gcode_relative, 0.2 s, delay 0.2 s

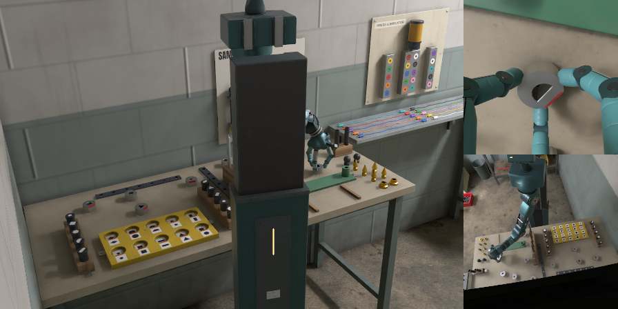R 402 -364 32, 0 0 -100, 9 100 0, 43, tips 0 -30 152, 26 15 152, -26 15 152. Base. Camera -1433 354 990, 89 -16 -42, -20 -98 -3

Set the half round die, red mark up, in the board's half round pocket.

G91 G1 X18.7 Y7.9 Z45.0 A0.9 B2.8 C1.9 S28.1
